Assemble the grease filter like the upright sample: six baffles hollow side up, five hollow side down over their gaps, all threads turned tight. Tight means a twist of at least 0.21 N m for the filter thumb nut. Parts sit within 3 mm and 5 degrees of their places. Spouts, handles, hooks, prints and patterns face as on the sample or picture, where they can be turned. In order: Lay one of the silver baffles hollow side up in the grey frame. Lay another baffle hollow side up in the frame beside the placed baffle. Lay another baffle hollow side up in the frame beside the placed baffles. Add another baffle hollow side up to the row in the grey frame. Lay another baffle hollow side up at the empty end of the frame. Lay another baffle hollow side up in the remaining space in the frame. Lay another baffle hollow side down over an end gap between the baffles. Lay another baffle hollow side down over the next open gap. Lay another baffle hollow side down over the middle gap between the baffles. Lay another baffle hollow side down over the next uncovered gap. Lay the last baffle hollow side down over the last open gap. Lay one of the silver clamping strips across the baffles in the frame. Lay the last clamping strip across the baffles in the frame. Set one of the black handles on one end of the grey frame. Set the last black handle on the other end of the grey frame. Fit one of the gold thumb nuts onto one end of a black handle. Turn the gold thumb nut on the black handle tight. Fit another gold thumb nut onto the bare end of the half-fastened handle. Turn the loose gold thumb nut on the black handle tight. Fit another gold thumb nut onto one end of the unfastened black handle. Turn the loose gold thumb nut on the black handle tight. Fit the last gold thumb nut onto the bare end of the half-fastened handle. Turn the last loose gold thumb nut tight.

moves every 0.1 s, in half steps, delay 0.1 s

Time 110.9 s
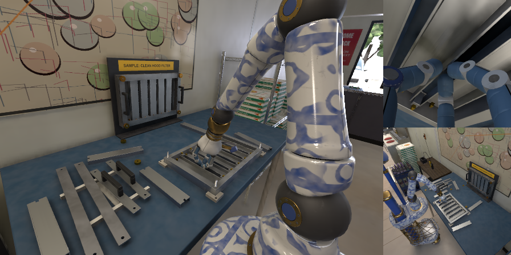C522 R520602398484596525440510421008t500485646i507506646m490504645e549481332

R486444492t500488500i514507500m489508501
R461442471496500500500t500484501i517509501m485510501
R432452451494502499500t500482501i518510501m483511501
R409470439493502496500t500482500i517510500m483511500
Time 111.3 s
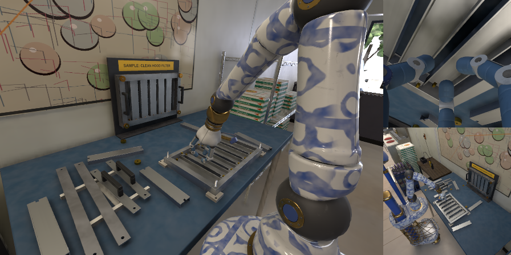C522 R514591394484596523440509421037t500471647i522513646m478512646e550478323

R401490432492502495500t500484500i516509500m484510500
R401500429490502496500t500491500
R399502428492504497500
R399500428492504497500
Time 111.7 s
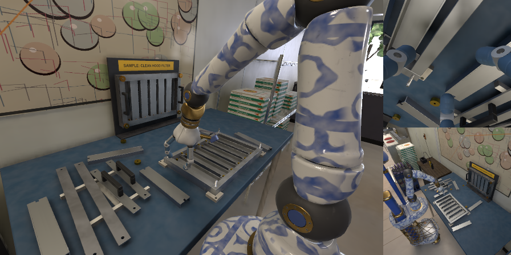C522 R493588379488598518438507422075t500453647i539523647m461523647e545479322

R401500429492502497500
R399500428492502497500
R399500428492502497500
R401500429489504498500
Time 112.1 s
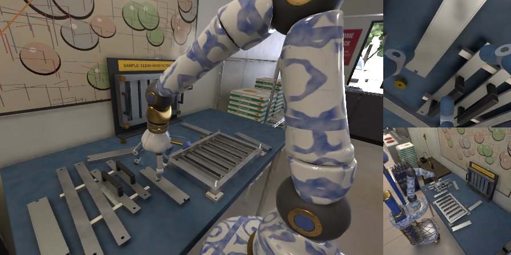C522 R471588364491599514437505423077t500453647i540524647m460523647e534482324

R402502430489504498500
R401502429492502497500
R398500429492502497500
R400500430492502497500
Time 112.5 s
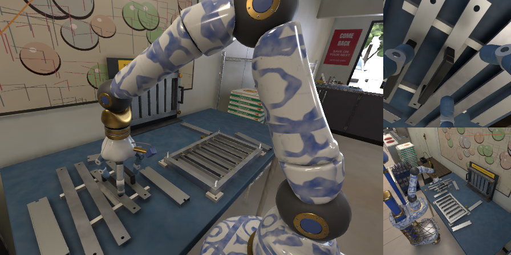C522 R450588349495600508435502424077t500453647i540524647m460523647e519488326

R401500429492502497500
R401502429492502497500
R404504431491504499500
R410518437493504500500
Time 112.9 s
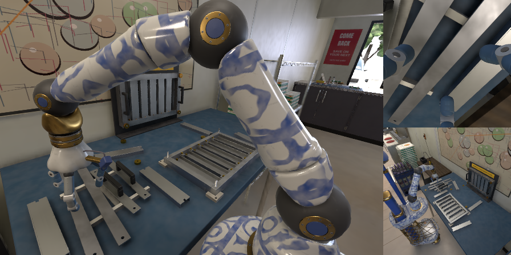C522 R425589332498600501433499426077t500453647i540524647m460523647e503499324

R425534446496502500500
R453546466
R478548486497500501500
R495530497
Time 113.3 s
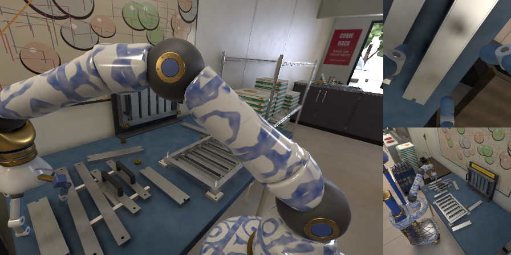C522 R415596324499600499432499426077t500453647i540524647m460523647e492511322

hold
hold
hold
R497516505
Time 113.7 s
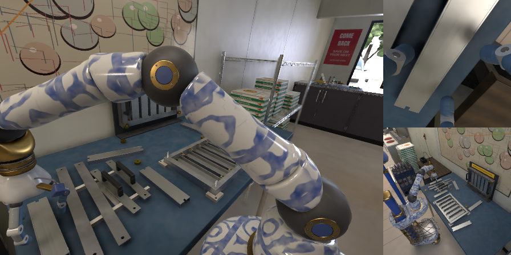C522 R414598324499600498432498427077t500453647i540524647m460523647e492511322

R494530506
R495534504
R499528502t500503500i498498500m502499500
R500518500t500509500i493496500m507496500
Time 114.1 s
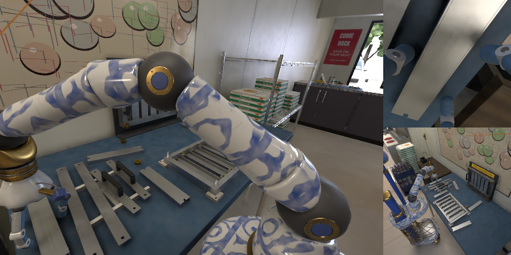C522 R413604325499600498432498426077t500453647i540523647m460523647e490514323

R500508500t500512500i490494500m510494500
Rt500513500i490494500m510494500
Rt500501500i499500500m501499500
Rt500504498i496497498m503497498
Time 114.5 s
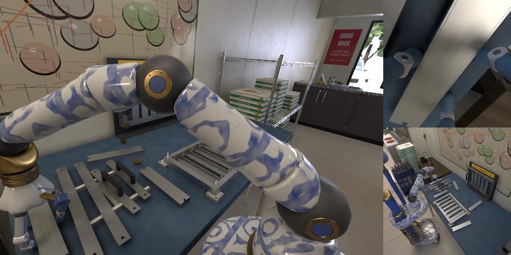C522 R413606325499600498432498426059t500463648i532520647m468519647e489514323

Rt500508497i492493497m508493497
Rt500512496i489491496m511492496
Ri491492497
Rt500515496i491491497m509492497
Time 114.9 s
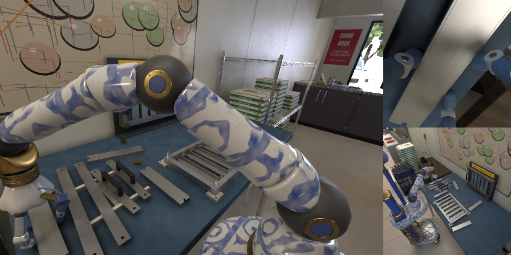C522 R413606325499600498432498426052t500463646i527518645m473518645e489514323

Ri494491498m506491498
Rt500514497
R500496500i496490498m504490498
R500486500
R500474500m503490498
R502470501
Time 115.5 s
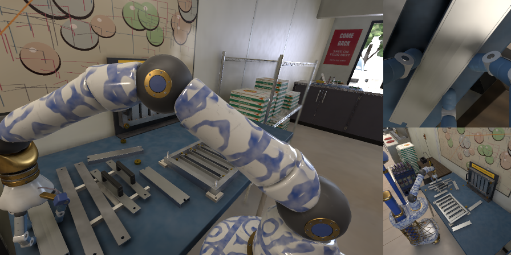C522 R413604325499600498432498426050t500462647i526517645m474517645e490513323

R502472501i497490498m502490498
R500482500
hold
Rt500515496i498490498m502490498
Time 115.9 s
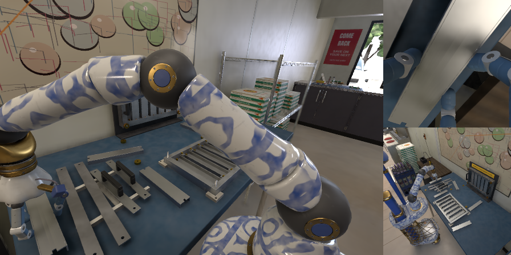C522 R413600325498600498432498427051t500462647i526517645m474517645e491512323

hold
R500494500i499489499m501490499
R503472502
R510446506
R531424522
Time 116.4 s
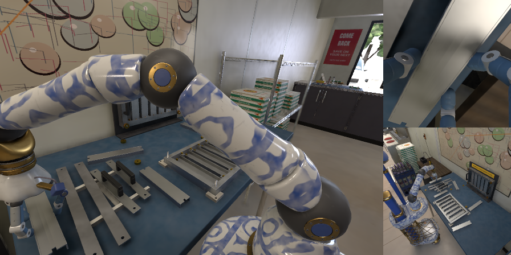C522 R414596325498600498432498427051t500462647i526516646m474517646e493510323

R554420538
R577442558
R593470567499500497500
R601488572
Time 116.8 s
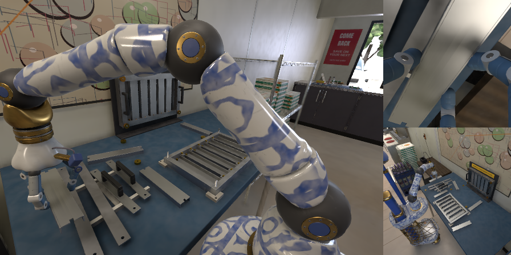C522 R427583334498600498432497426051t500462647i526516646m474517646e507496326

R604496574500498496500
R604498574
R603500573500500496500
R604500574
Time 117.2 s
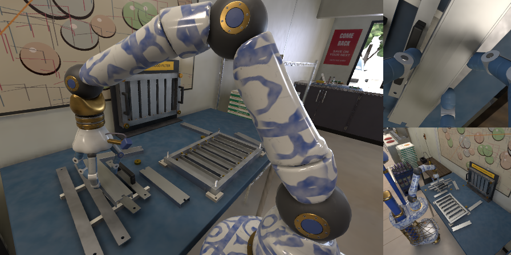C522 R449582349499600498433498426051t500462647i526516646m474516646e522488329

R603500573499500494500
R604498574
R600498574499498497500
R601498572499498497500
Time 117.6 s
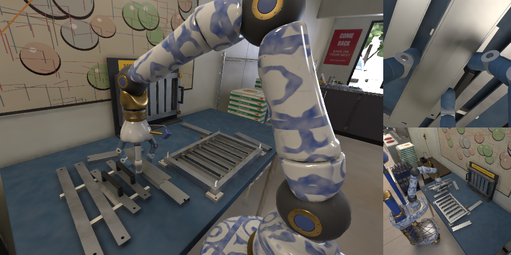C522 R471582365501600497433499426051t500462647i526516646m474516646e534483330

R601500572
R603500573500500496500
R603500573
R601500572500500496500
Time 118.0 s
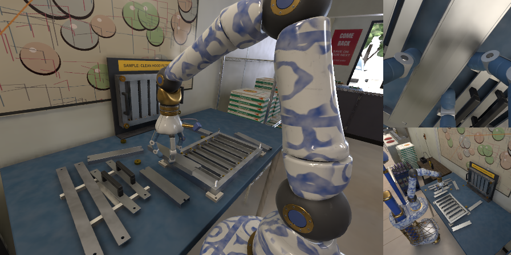C522 R493582380503600497433499425051t500462647i526516646m474516646e542481331

R598506570
R583528559
R566550546
R538558526
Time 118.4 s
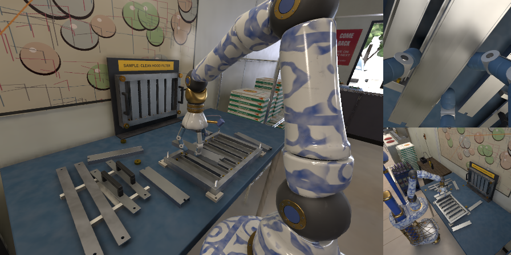C522 R513586393504600496433500425051t500462647i526516646m474516646e545483336

R516554512
R503532502501500498500
hold
hold
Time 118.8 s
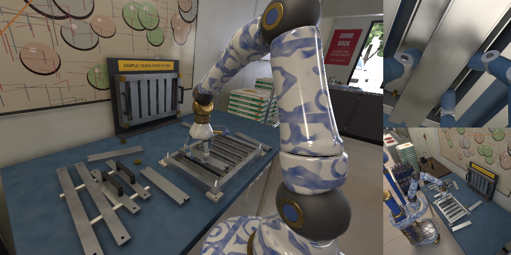C522 R516595396505600497433500425051t500462647i526516646m474516646e543485340

R500498500
hold
R499504502499500502500
R499508502496500502500e492504505
R499510502
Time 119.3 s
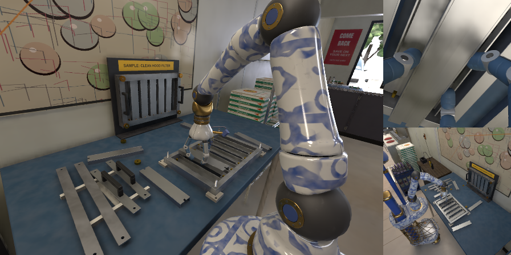C522 R516596396504600496433500425051t500462647i526516646m474516646e543485341

R500508500
R499506502
R498506503
R496510502502502501500
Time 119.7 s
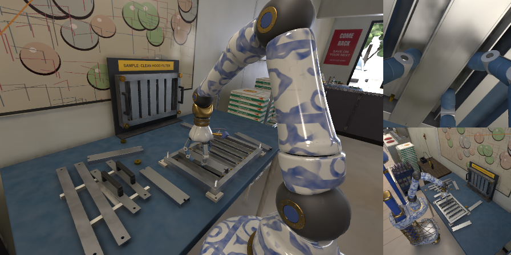C522 R516598396504600495433499425051t500462647i526516646m474516646e542486342

R500512500503502502500
R501512498504500505500
R503512499506500506500
R504510498504500505500
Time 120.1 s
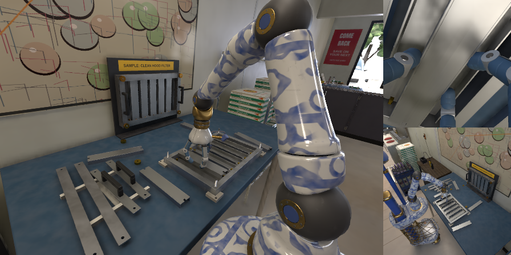C522 R516601396501600497433499426051t500462647i527516646m474516646e542486342

R502510497
R500512500
R500512500
R500506500
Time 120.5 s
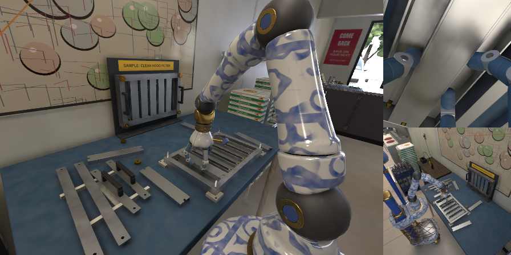C522 R516603396500600499433499426051t500462647i527516646m474516646e542486343

hold
R500500500
hold
Rt500512497i497495498m500493499
Rt500504499i500497499m500498499
R500498500t500499500i501500500m499500500
Rt500499500i502500500m499500500
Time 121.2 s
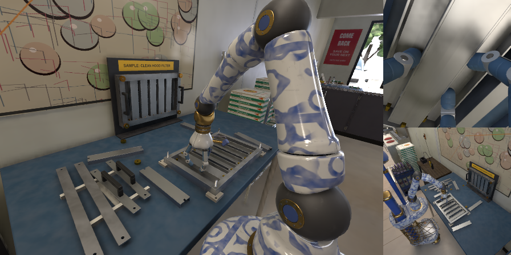C522 R516604396500600499433499426052t500461647i526517646m473517646e542486343

R502496501t500499500i502501500m498501500
R502492501t500498500i503501500m497501500
R501488503t500495499i507503500m492503500
R502480501t500496500i510504501m491503501
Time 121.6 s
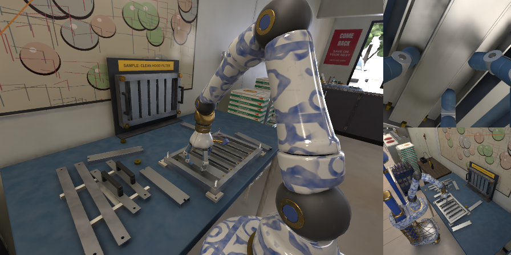C522 R516603396500600499433499426057t500458647i529519646m471519646e542486343

R498472499t500500499i506502501m494502501
R484466488t500496500i507503500m493504500
R466464474t500497500i505502500m495503500
R444466453
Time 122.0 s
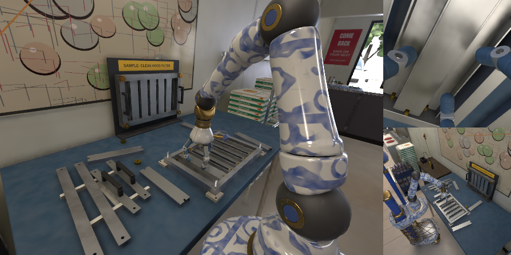C522 R514596395500600499433499426072t500454647i538522647m462522646e543484338

R425470439i502501500
R412482429499500502500
R409496427
R412514429
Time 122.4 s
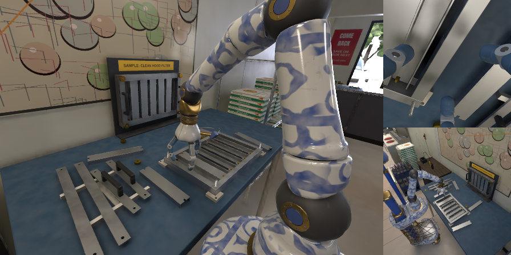C522 R497591382499600499433499426077t500453647i540523647m460523646e540482332

R419528433
R440534449
R462530470
R482518487
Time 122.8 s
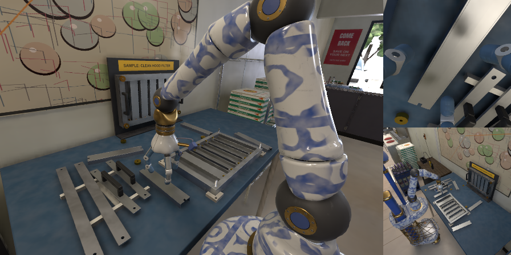C522 R482597369499600499433499426078t500453647i540523647m460524646e533485332

R495506497
hold
hold
R500516500
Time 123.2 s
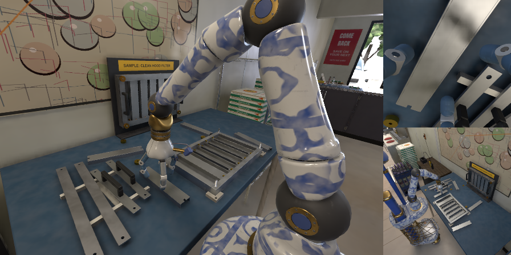C522 R481599368499600498433498426078t500453647i540523647m460524646e532485333

R498532499
R497536501
R498530499t500503500i497499500m502498500
R500516500502500501500t500509500i493496500m507496500
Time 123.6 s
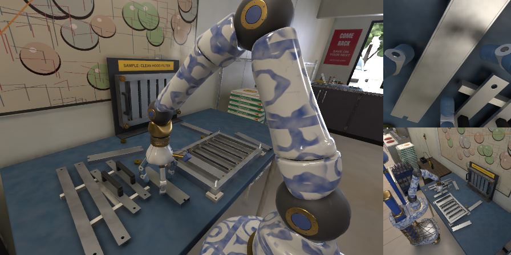C522 R480605368499600498433498426077t500453647i540523647m460523646e529487336

R500506500t500512500i490494500m510494500
Rt500512500i490494500m510494500
R500500500t500502500i499499500m501500500
Rt500503498i496497498m503497498
